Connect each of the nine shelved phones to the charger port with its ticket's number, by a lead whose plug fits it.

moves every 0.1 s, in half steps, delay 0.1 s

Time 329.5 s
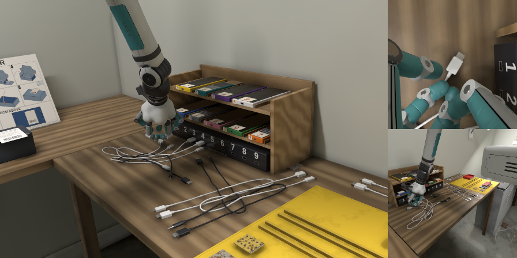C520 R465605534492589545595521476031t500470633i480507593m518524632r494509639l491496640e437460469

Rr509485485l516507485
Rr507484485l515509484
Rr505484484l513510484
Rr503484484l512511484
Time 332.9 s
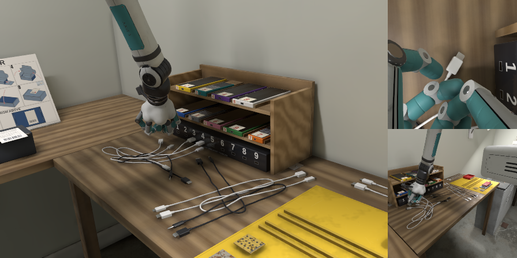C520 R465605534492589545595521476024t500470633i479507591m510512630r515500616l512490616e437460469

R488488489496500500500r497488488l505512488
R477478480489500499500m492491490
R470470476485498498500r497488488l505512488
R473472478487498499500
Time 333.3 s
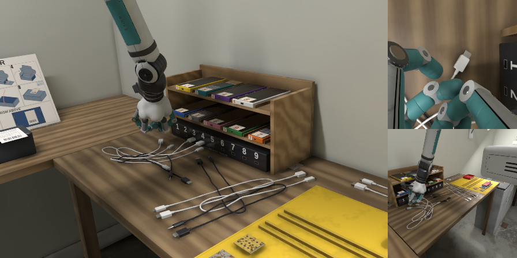C520 R461602532492591540595519476024t500470633i479507591m509510630r515500615l512490615e435456469

R496496495498500499500m492491490
R520520513511500501500r497488488
R529526518515500502500l505512488
R523520515513502501500m492491489
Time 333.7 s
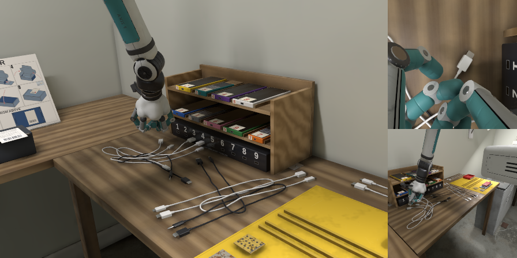C520 R462603532492591541595519476023t500470633i479507591m509509630r515500615l512489615e434455469

R511508509
R502500501503500499500r497488487
Rl505512488
Rm492491489
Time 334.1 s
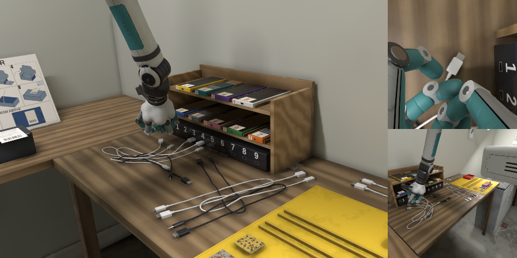C520 R465605534492589545595520477022t500470633i479507591m508509629r515500615l512489615e437460469

R501500498m496497496r499495495l502505495
R501510503
R503520506
R505530512500502500500
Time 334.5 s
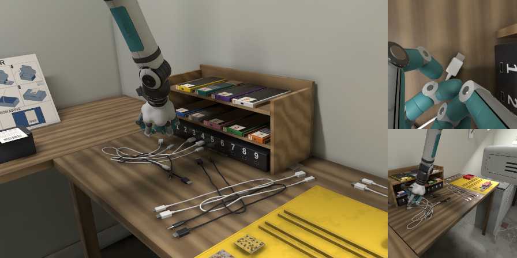C520 R465607535492589545595520477022t500470633i479507591m508509630r515500615l511489615e437461469

R504534514
R501530510
R500520504
R500510500
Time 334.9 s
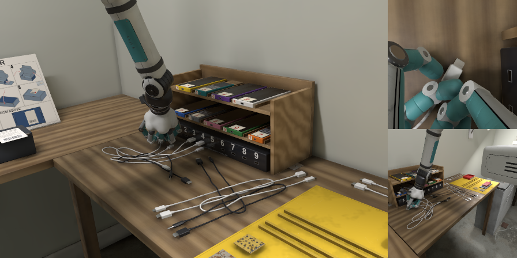C520 R466614538492589545595520476022t500470633i479507591m508509630r515500615l511489615e438469472

R499504497
R499500497
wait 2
R499498497t500504503
Rt500503504
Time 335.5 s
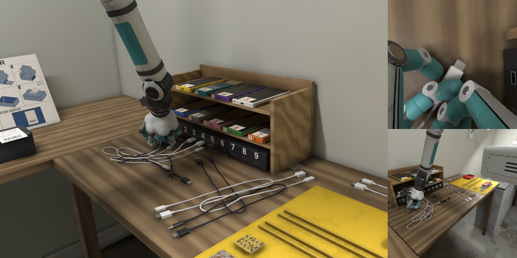C520 R466615538493589545595520476022t500470633i479507591m508509630r515500615l511489615e438470472

Rt500503504
Rt500505501
Rt500509497
Rt500510496
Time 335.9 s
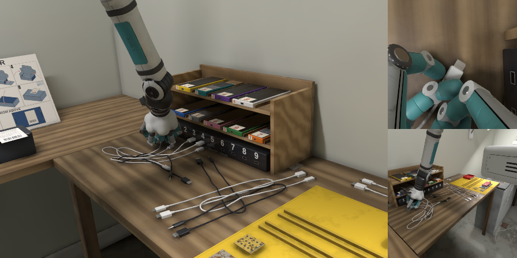C520 R466615538492589545595520476019t500474636i479507591m508509630r515500615l511489615e438470472

Rt500510496
Rt500507497
Rm496496496
Rm496496496l502505495
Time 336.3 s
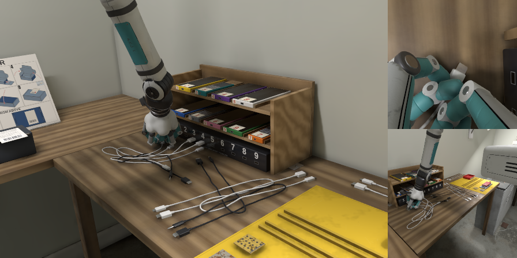C520 R466615538492589545595520476015t500482634i479507591m508510631r514500615l511489615e438470472

hold
hold
R499500497
R499502497
hold
R499502497
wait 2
R499492497
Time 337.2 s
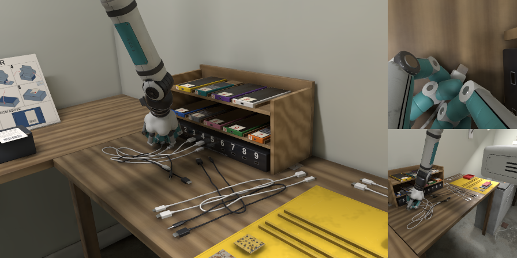C520 R466615538493589545595520476014t500483633i479507591m508511631r514500615l511489615e438470472

R499482497
R499474497
R499474497
R499482497
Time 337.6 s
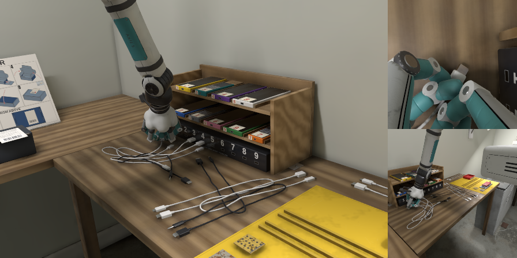C520 R466611538493589545595520476014t500483633i479507591m508511631r514500615l511489615e437467472

hold
R499498497
hold
hold
R498496495497502501500
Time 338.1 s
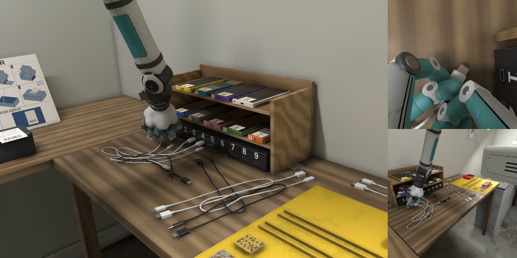C520 R466610538493589545595520476014t500483633i479507591m508511631r514500615l511489615e437466471

R497496494493506501500
R497496494488510498500
R498496492486514497500
R497496489486516497500
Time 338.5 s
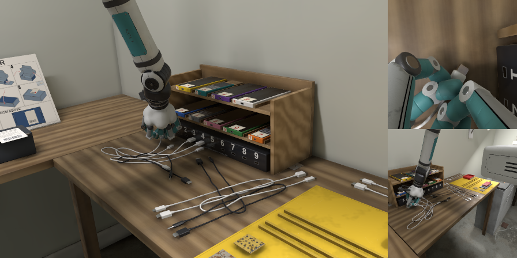C520 R466610537496592539593518469014t500483634i479507591m508512631r514500615l511489615e435464473

R498498487487516495500
R498496487488516493500
R496496486491518495500
R494496485494518494500
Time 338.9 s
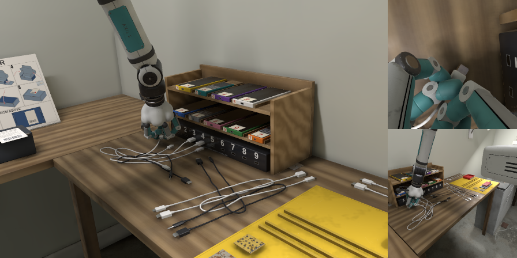C520 R465610535503595530589511456014t500483633i479507591m508512631r514500615l511489615e432462474

R497498485497518494500
R496498486500518496500
R495498484500518496500
R497496485502516497500
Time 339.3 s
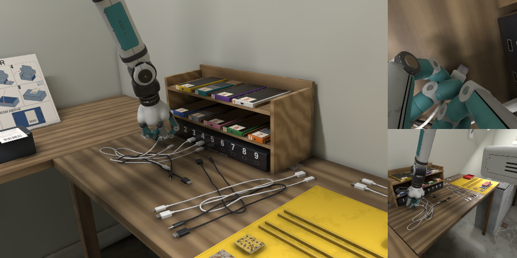C520 R465610532510596528584507446014t500483633i479507591m508512631r514500615l511489615e430460475

R495496484502516497500
R497498485502518497500
R495500484502518497500
R496498482505518496500
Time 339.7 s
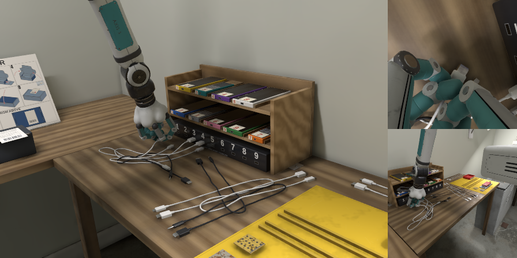C520 R465609530516595527576506435014t500484633i479507591m508512631r514500615l511489615e428458475

R496498482505516496500
R495498484504516497500
R496498482505516498500
R498498483506516497500
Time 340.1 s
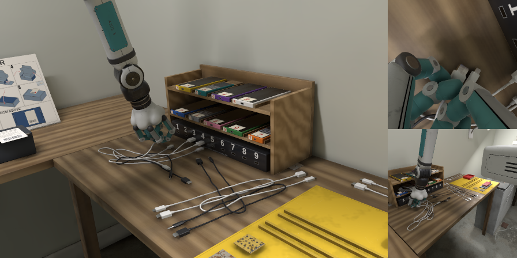C520 R464609527523593527566506425014t500483633i479507591m508512631r514500615l511489615e427457475

R495498484506516497500
R497496485508516498500
R497498485509516500500
R499498486511516501500
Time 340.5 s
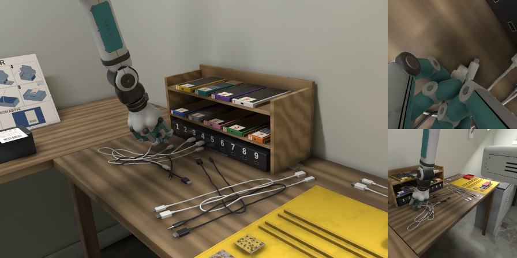C520 R464609524527592529558509419014t500483634i479507591m508512631r514500615l511489615e427456475

R498498487512516502500
R499498490511514504500
R498498492510510503500
hold
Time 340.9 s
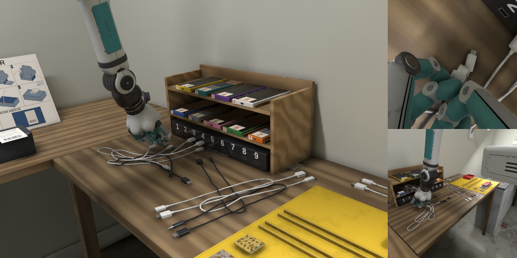C520 R464609522529590533547517414014t500483633i479507591m508512631r514500615l511489615e427456475

hold
hold
R511500501500494500500
R522502505500488500500
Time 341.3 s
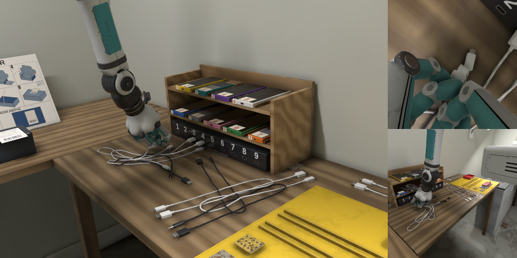C520 R464609522529589535546519413014t500483633i479507591m508512631r514500615l511489615e428456474

R532506509500484500500
R534508510499482497500
R525510505499488497500
R511510501500494500500
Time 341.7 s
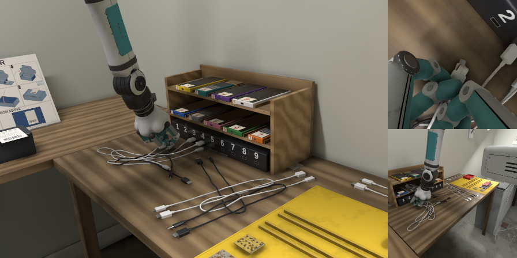C520 R471611524526589538556518419014t500483633i479507591m508512631r514500615l511489615e433460473

R503508499
R501506498
R499502497
hold
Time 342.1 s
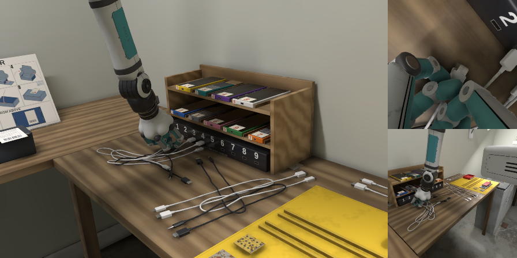C520 R471613525525589538557518420014t500483633i479507591m508512631r514500615l511489615e433462473

hold
Ri501500502r500498499l501502499
Rt500503498m498497497
hold
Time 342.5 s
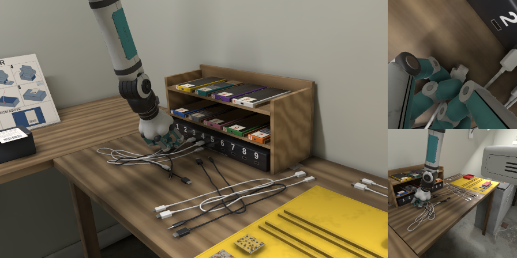C520 R471613525525589538557518420014t500483633i479507591m508512631r515500616l511489616e433462473

Rt500502498l501502499
hold
hold
Rt500501499
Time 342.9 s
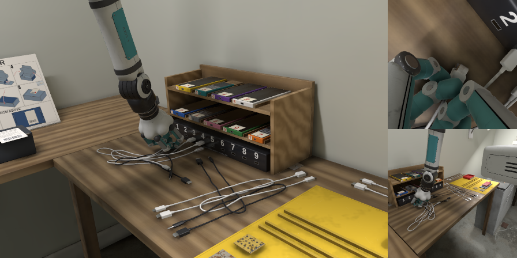C520 R471613525525589538557518420014t500483633i479507591m508512631r515500616l511489616e433462473

hold
hold
Rt500499499m500499500
Rt500499500m501501501
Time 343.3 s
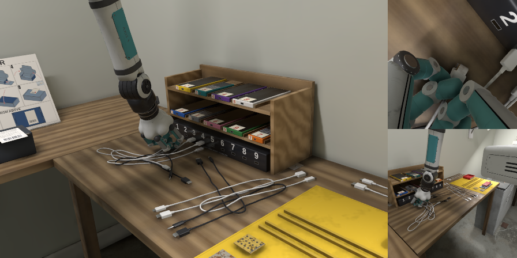C520 R471613525525589538557518420015t500483633i479507591m508512631r515500616l511489616e433462473

Rt500499500
Rt500499500m501501501l501502499
Rt500499500m501501501r500498498
Rt500499500m501501501
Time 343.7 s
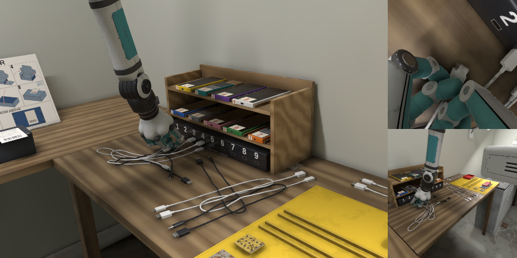C520 R471613525525589538557518420017t500481633i479507591m510513633r515501616l511488616e433462473

Rt500499500m501501501
Rt500499500m501502501
hold
Rt500499500
Rt500499500m501501501
Rm501501501
R499496497t500487504i501500502m507509507r497486485l506514486
R499490497t500483504m507509507r497485483l506515484
R497482496t500486504m506509507r497485483l506515484
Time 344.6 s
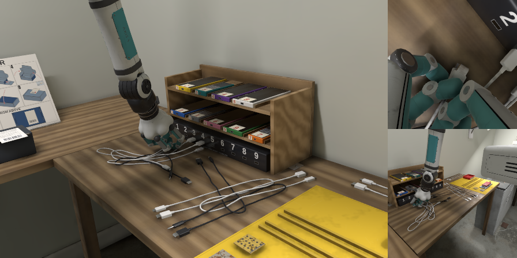C520 R471613525525589538557518420023t500477634i479507591m512517636r515500616l512489616e433462473

R491476491502502497500m505507505l506514484
R487474486501504494500t500498501m504506505
R477478480500508491500l506514484
R471482477502512488500
